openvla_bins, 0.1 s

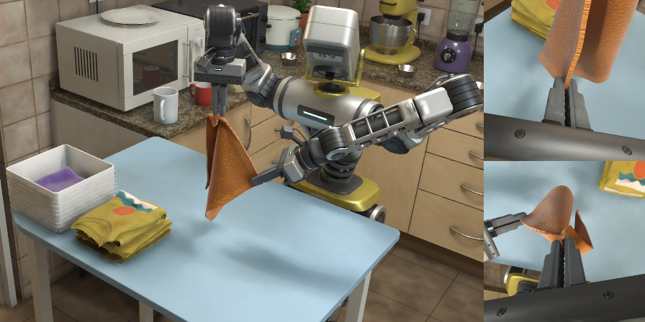R -52 -119 1440, -3 90 44, -99 -10 14, 4. L 39 44 1492, -82 40 40, 21 -44 87, 3. Base. Camera 906, 6 -89 -46

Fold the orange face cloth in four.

130 130 125 127 122 123 8 134 126 126 128 125 120 0 128 128 128
